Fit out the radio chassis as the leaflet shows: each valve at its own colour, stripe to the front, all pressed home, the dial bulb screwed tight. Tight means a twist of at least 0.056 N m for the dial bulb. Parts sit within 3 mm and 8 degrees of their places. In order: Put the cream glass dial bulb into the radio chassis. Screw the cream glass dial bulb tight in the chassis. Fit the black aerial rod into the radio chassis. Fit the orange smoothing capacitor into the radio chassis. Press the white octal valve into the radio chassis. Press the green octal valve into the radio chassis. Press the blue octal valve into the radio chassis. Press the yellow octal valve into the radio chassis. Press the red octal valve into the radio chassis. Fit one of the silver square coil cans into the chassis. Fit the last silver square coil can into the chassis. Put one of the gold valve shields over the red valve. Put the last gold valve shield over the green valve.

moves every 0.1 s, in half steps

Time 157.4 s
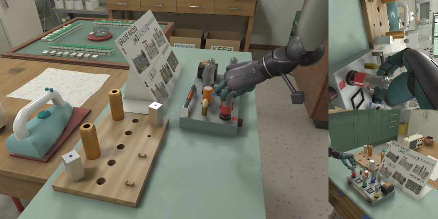C534 R548596413489580559402499483021t515528624i524564625m505565625r490543556l478542551e579467371

hold
R503504501
R503508501
R503512501500502500500
R503516501
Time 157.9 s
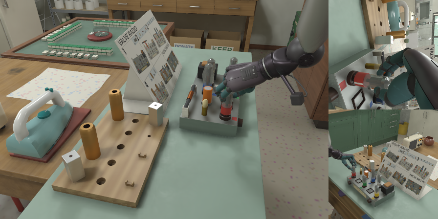C534 R548597413489580560401499483021t514528624i524564625m505565625r490543556l478542551e578468372

R502518499499504498500
R504520498
R504522500499504498500
R506526499
R507526501t506529490i498486496m500486494
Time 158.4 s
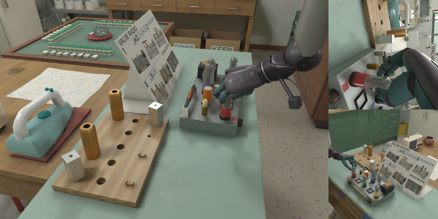C534 R548599413490579560401498485020t512528624i523563625m505565625r490543556l478542551e576470372

hold
hold
hold
R503508503
R504500505
R504496505
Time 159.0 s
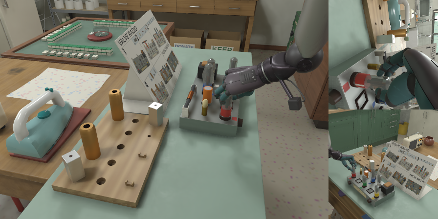C534 R548599412490579560401498485021t512528624i523563625m505564625r490543556l478542551e575470371

R504494505
hold
hold
Rt504529489i498485495
hold
R503498501
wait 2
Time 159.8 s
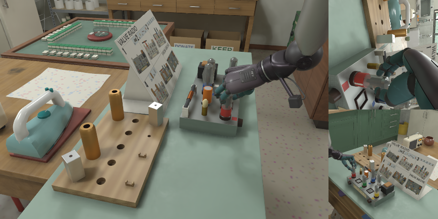C534 R548598413491580559401499485021t514528624i524563626m505565625r490543556l478542551e576469371

R503500501
Rt501515496i499492498m500493498
Rt501500500i500499500m500499500
Rt500498500i500502500m500502500
Rt500496500i500504500m500504500
Rt500492499i500511499m500510499r500499502l500499501
Rt501492500i499511499r500496504l501497503
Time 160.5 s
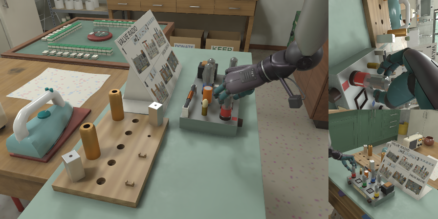C534 R548599413491580560401499485035t514521624i524571625m506572625r490543557l478541551e576470371

Rt501496500i499506500m500504500r500499505l501498505
Rm501500500r500499503
Rt501501500i500499500r500501504l500500502
Rr500500504l500500503
hold
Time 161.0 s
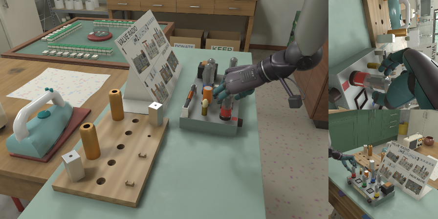C534 R548599413491580560401499485040t515519624i524574625m507574625r490541564l479539557e576470371

Rl500500503
Rr500500502
Rr500499501
R503496501r500499501
R503480501
R500460500t500498500i500502500m500503500
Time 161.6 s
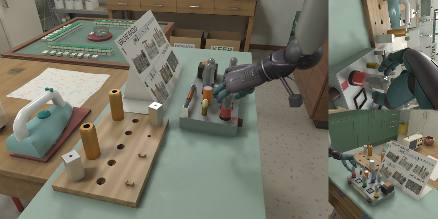C534 R548597413491580560401499485040t515519624i524574625m507574625r490540566l478539559e577469371

R488444492500494500500
R469438481501486502500m500502500
R438452467501484502500
R408472454503482501500
R388492444502484499500
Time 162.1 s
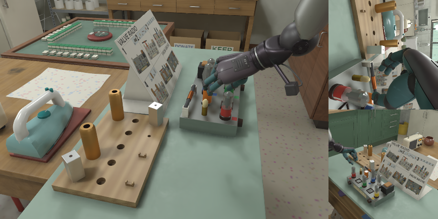C534 R540588409486579559402499478044t515517624i524576625m507577625r490540566l478539559e585461365

R381502438502484499500
R380508436500484500500
R380510436501482502500
R379510439501482502500
R378510437501482502500
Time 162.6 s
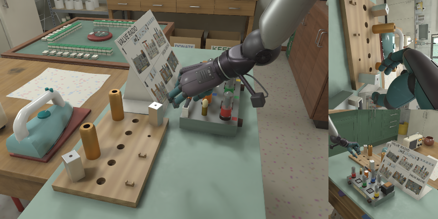C534 R512590395478579558406500465044t515517624i524576625m507577625r490540566l478539559e577466358

R378510437501482502500
R378510437501482502500
R379510439501480502500
R380510436501480502500
R381510438501482502500
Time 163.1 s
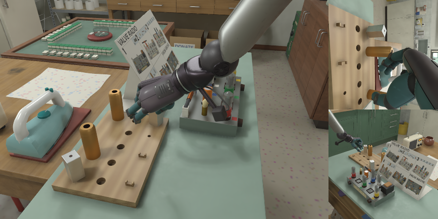C534 R487592383471578555411500454044t515517624i524576625m507577625r490540566l478539559e569473353

R379510439501482502500
R379510439501482502500
R380508441501482502500
R379508439501482502500
R380508441501484502500
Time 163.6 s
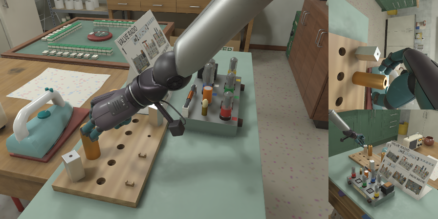C534 R465595371465578552417500444044t515517624i524576625m507577625r490540566l478539559e560484352

R385512443501484502500
R394514448501486502500
R423520463501486502500
R455522479501488502500
R481518493
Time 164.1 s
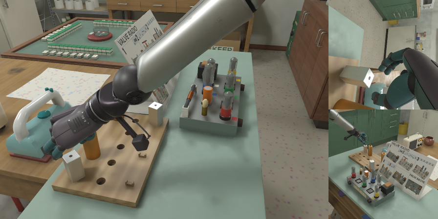C534 R445599361460577549423501436044t515517624i524576625m507577625r490540566l478539559e553498355

R495508498
hold
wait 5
R503498503
hold
hold
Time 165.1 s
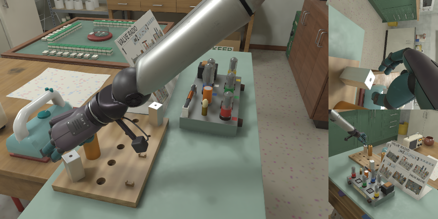C534 R444600361459577549424500435044t515517624i524576625m507577625r490540566l478539559e552500356

R503510501
R503524501
R502538499
R502540499
R503538501t500506500i500497500m500497500
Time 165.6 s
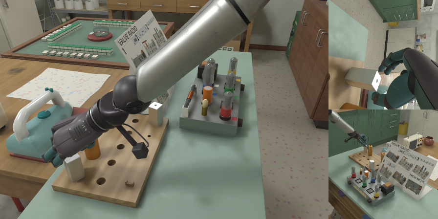C534 R444605361459577548424500435044t515517624i524576625m507577625r490540566l478539559e551503356

R503530501t500502500i500498500m500498500
Rt501508499i500496499m500496499r500500499l501500499
R503508501t500498500i500501500m500500501r500500501l501500500
Ri500501500
Rt500502501i500497501m500496501r500500501l500500501
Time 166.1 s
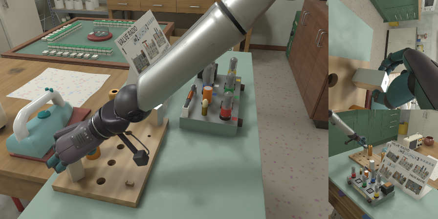C534 R444609361458577548424500435039t515521624i524574625m507575626r490540566l479539559e550506355

Rt500504500m500494499
Ri500496500m500494499
Rt500501500i500494500
Rt500499500m499500500
Rt500504499i500498499m500498499
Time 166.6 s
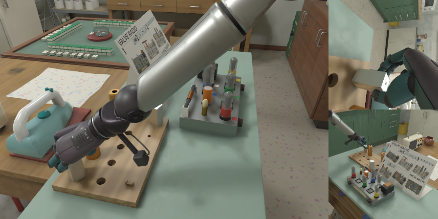C534 R444609361458577548424500435032t515522625i524568626m506569625r490540566l479539560e550506355

Rt501517496i499495498m500493498r500500497l500500498
Rt502527492i499490497m500488496
Rt503528491i498487496m499487495r500500497l501500497
Rt503527491i498486496m499486495r500500497
Rr500500497l501501497
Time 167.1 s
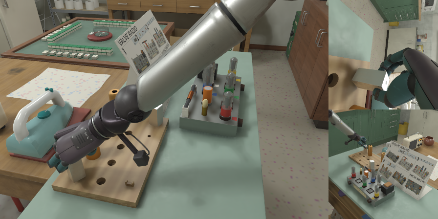C534 R444609361459577549424500435028t515525624i523569625m506569625r490540563l479539557e550506355

Rr500500497
Rr500500497l500500498
Rr500500497l500500498
hold
R503486501r500501498l500501498
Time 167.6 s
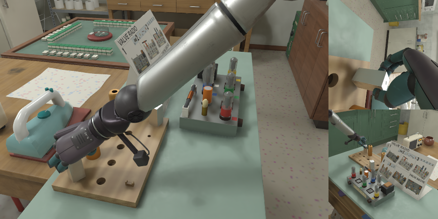C534 R444609361458577549424500435028t515525624i523569625m506568625r491540558l479540553e550506355

R503466501500502500500
R513446505500508500500
R535430515500518500500t502527491r499501499l500501499
R565426527500524500500
R590428542500524500500
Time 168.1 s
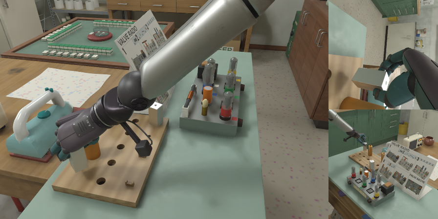C534 R448600363462577551420500440028t515525624i523569625m506568625r490541557l478541551e553497349

R608436552500524500500r500501499
R617444558500524500500
R622448558500524500500
R623450556502526499500
R623452556502526499500
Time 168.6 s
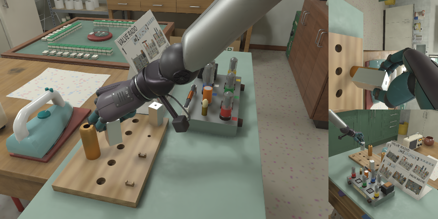C534 R471588373470577557411500454028t515525624i523569625m506568625r490542556l478542551e564479340

R623452556502526499500
R622452558500524500500
R623454560499522498500
R623456560499520498500
R623458562501522497500
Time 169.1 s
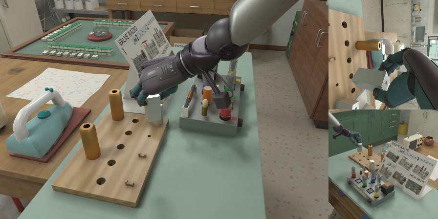C534 R493580383479577560405500468028t515525624i523569625m506568625r490542556l478542551e577466337

R622460565502522499500
R621464565502524499500
R620470570500524500500
R618476575499526498500
R617482581499530498500
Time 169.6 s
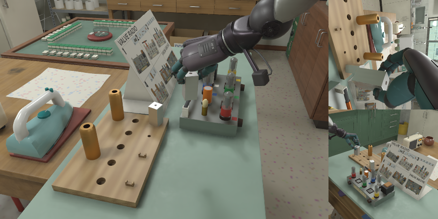C534 R520572398490577563401500484028t515525624i523569625m506568625r490542556l478542551e589458339

R612492585502532499500
R605502590502532499500
R599516595502532499500
R593530600500530500500
R586544601500528500500
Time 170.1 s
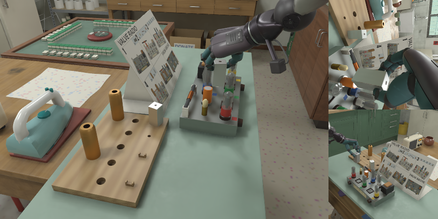C534 R541573416504577564400500506028t515525624i523569625m506568625r490542556l478542551e590456344

R574562589500528500500
R559582570502528499500e412564547
R538590544502526499500e403576534
R522588523502520499500e410578520
R509574509500512500500e428568511
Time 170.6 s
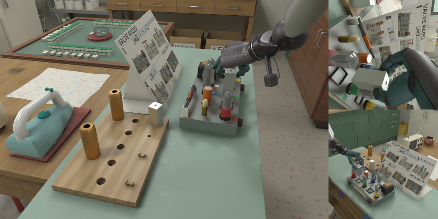C534 R552588429516576563403501524028t515525624i523569625m506568625r490542556l478542551e574468354

R506560504
R504542500
R503526501
hold
hold
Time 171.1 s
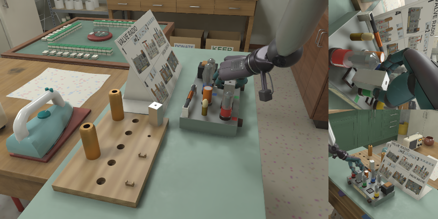C534 R552597430518576562404501527028t515525624i523569625m506568625r490542556l478542551e567476355

R502500499
hold
Rt501527492r500501500
hold
hold
hold
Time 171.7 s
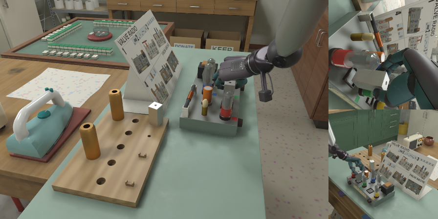C534 R552597430518576562404501526028t515525624i523568625m506568625r490543556l478542551e567476355

hold
R501506497502502499500
R501512497
R501516497503502501500
R502514499
R502512499
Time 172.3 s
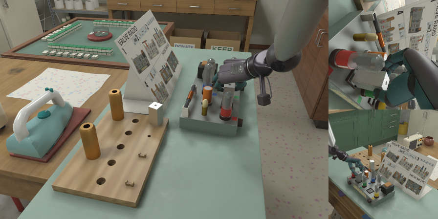C534 R552599429518576563404501528028t515525624i523568625m506568625r490543556l478542551e564479354

R502510499
R503510501
R503508501
R503506501
hold
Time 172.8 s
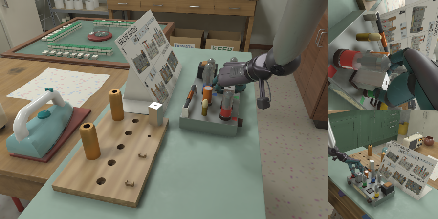C534 R552601429518576563404500528028t514525624i523568625m506568625r490543556l478542551e563481355

hold
hold
R502502499
R502504499t503527491i499487497
R502508499
R503510501
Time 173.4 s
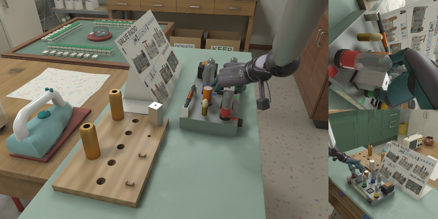C534 R552602429518576563404500528028t514525624i524568625m506568625r490543556l478542551e562481355

R503512501
R503514501
R503518501
R503520501
R503522501t506527491m500486495
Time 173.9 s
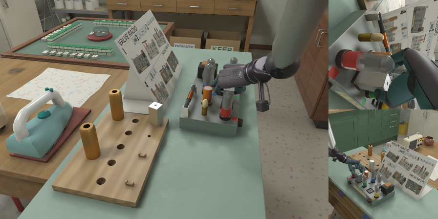C534 R552603429518575563404499528028t512525624i523568625m506568625r490543556l478542551e561483355

R503518501
hold
Rt506527491i499487496
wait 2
R504506500
R504500500
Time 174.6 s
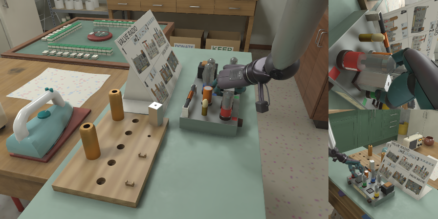C534 R552603429518575563404499528028t511524624i523567625m506568625r490543556l478542551e561483354

R503496503
R503494501
R503494501
hold
hold
hold
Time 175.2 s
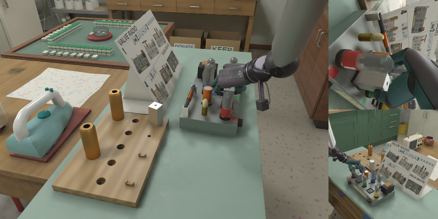C534 R552602429518576563404500528028t513524624i524568625m507568625r490543556l478542551e562482355

R503498501t503528491m499487495
R503500501t502521494i498490497m499490496
Rt501507499i499497499m500497499
Rt500499500i500501500m500501500
Rt500497500i500503500m500503500
Rt500495500i500505500m500505500
Rt501493500i500508500m500508500r500498503l500500503
R502500499t502495500i500505500m500505500r500497504l500499503
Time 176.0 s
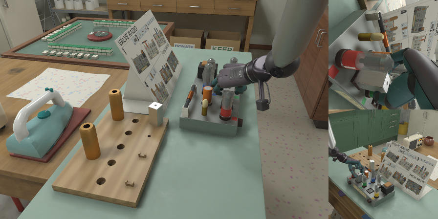C534 R552603429518576563404500528040t513519624i524574625m507574625r490542557l478542552e562482355

Rr500498506l501498506
Rt501500500
Rl500500503
Rr500500502l500500502
Rr500500502
Rr500500502
Rr500500502l500499501
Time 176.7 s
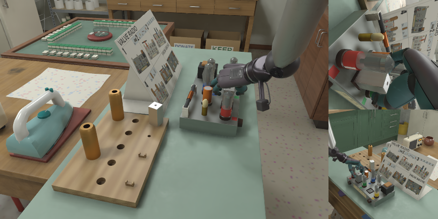C534 R552603429518576563404500528044t515517624i524576625m507577625r490540565l479539559e562482355

hold
R503488501
R503470501
R502452499497492499500
R502446499497480499500
R495450498495468498500
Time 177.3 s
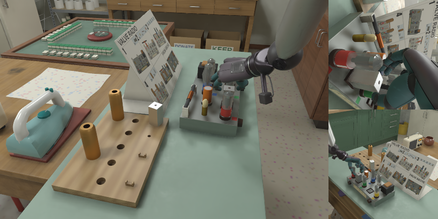C534 R552597429516576563403501524044t515517624i524576625m507577625r490540566l478539560e567476355

R480462496495458498500
R459476492492454497500
R434488486492450497500
R415494482490450498500
R402500479491450500500
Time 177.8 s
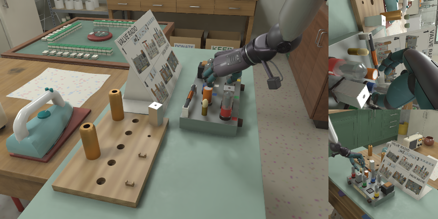C534 R542592427498579561400503493044t515517624i524576625m507577625r490540566l478539560e576468365

R400504478493450499500
R402506479493450499500
R408508481492450497500
R410506482490450498500
R408508481490450498500
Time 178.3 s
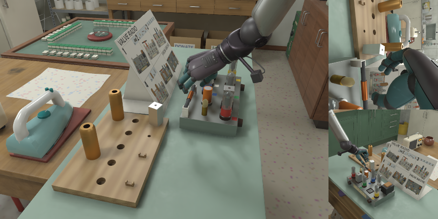C534 R521594422479582553409504459044t515517624i524576625m507577625r490540566l478539560e578470375

R400508480492450497500
R393510479493450499500e473546537
R393512479493450499500
R408512481493452499500
R432512485492452497500
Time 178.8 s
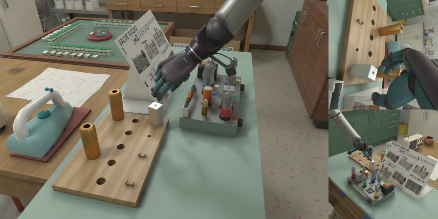C534 R499596418465585539428502430044t515517624i524576625m507577625r490540566l478539560e573479383

R459514492492458497500
R480518496495468498500
R495518498496480500500
hold
hold
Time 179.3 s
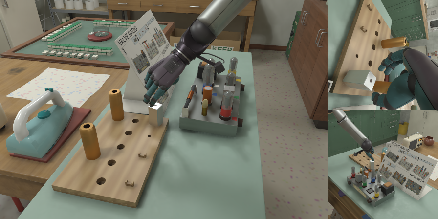C534 R494599417459587528444500417044t515517624i524576625m507577625r490540566l478539560e569486386

R502500499500498500500
R502500499
hold
R502502499
R502512499
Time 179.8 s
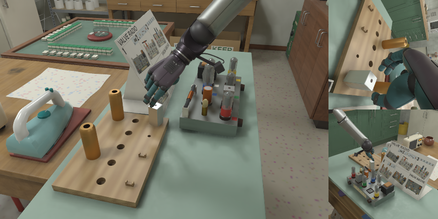C534 R494600417459587527445500417044t515517624i524576625m507577625r490540566l478539560e568487387

R502526499501498502500
R502536499
R502540499t500501500
R502536499t500507500i499497500m499497500r500500499l501500499
R502530499t500501500i499500500m499500500r499500500l501500500
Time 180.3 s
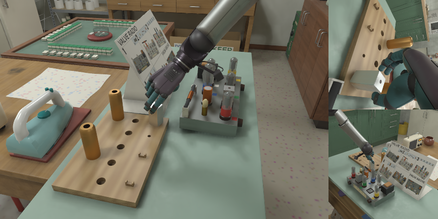C534 R494606416458587527446500416044t515517624i524576625m507576625r490540566l478539559e567491389

R502518499t501509499i499495500m500495499r500500499l500501499
R502510499t500498500i501500500m500499500r500500501l500500501
Ri501500500
Rt500502501i501496500m500496501
Rt500504500
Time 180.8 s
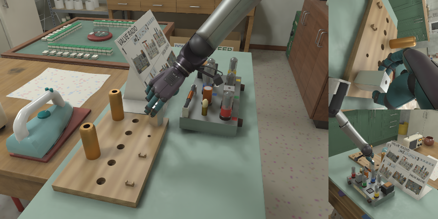C534 R494609416458587527446500416037t515520624i524573625m506573625r490540566l479539560e566493389

Rm500495500
Rt499500500
Rt500510498i499496499m500495498r500500499l500501499
Rt502521495i498491498m500491497r500500497l501500497
Rt503529490i498487496m499487495l501500497
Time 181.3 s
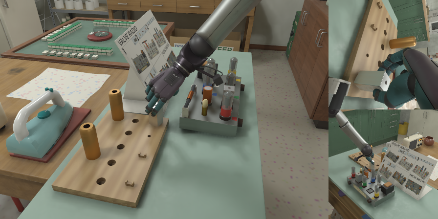C534 R494609416458587527446500416029t515524624i524569625m506569625r490540565l479539559e566493389

Rt503527491r500500497l501500497
Rt502527491i499486496m499486495r500500497l501500497
Rm500486495r500500497
Rr500500497l500500498
hold
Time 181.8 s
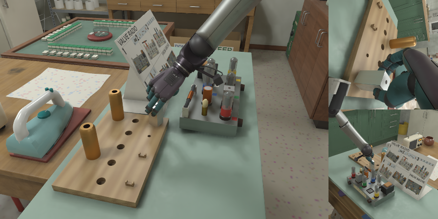C534 R494609416458587527446500416028t515526624i524569625m506569625r490540560l479539554e566493389

Rr500501497l500500498
R502488499500502500500
R502468499500504500500
R508446503500512500500r499501498l500501499
R518432509500524500500
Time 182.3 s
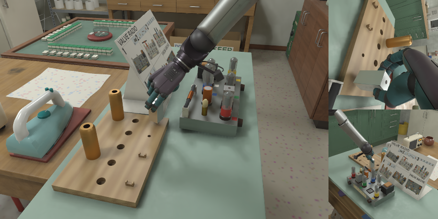C534 R494604417459587529443500418028t515526624i524569625m506569625r490541557l479540552e567490388

R536422521500532500500
R558416535500536500500r500502499l500501499
R575414547500536500500
R587414555500536500500
R591416559500536500500
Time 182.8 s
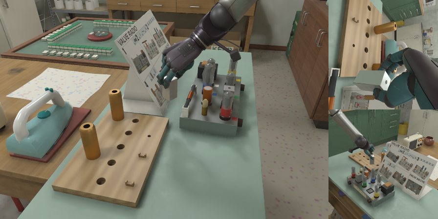C534 R507587425467586538424500435028t515526624i524569625m506569625r490543556l478541551e577475383

R594416560500538500500
R595418562500538500500
R595422562500538500500
R598428565499538498500
R601436566499540498500
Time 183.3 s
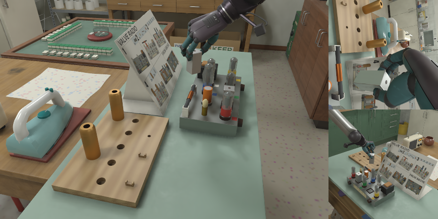C534 R526572438478587545410500456028t515526624i524569625m506569625r490543556l478541551e590462379

R601450566500544500500
R601468566502546499500
R595490562502548499500
R588512556500548500500
R580538553500546500500
